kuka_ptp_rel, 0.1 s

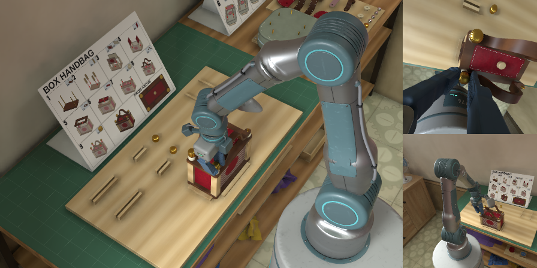R joints -17 10 135 -16 38 -158, 376 66 164, 3 -17 -99, 14 -98 17, 21. Torso joints 176. Camera -260 774 1404, 45 -46 -76, -71 -70 0

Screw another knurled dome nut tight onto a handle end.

PTP_REL {A1 -0.13, A2 0.27, A3 -0.40, A4 0.12, A5 0.78, A6 3.10}
GRIP(0.0)
